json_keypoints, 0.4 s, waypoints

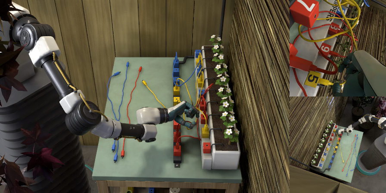R 373 -650 135, 32 -91 -26, 95 30 12, 14, tips 16 27 106, 17 67 108, 6 43 70, -10 41 60, -22 40 55. Base. Camera -593 -1267 1242, 55 52 -65, 66 -75 -4
{"arm": {"points": [334.9, -540.2, 166.3, 357.1, -654.6, 133.4, 389.0, -644.7, 137.4], "thumb": [15.9, 26.6, 106.4], "index": [17.1, 67.5, 107.9], "middle": [6.4, 43.0, 70.4], "ring": [-10.0, 41.0, 60.3], "little": [-22.1, 39.8, 54.8]}, "base": [0.0, 0.0, 0.000]}

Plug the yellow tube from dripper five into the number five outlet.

{"arm": {"points": [348.3, -478.1, 233.3, 364.1, -577.6, 166.1, 395.5, -571.7, 172.7], "thumb": [17.0, 27.3, 105.9], "index": [16.9, 67.2, 107.8], "middle": [6.4, 43.3, 73.8], "ring": [-10.0, 40.0, 65.2], "little": [-21.1, 40.2, 58.2]}, "base": [-0.1, -0.1, 0.000]}
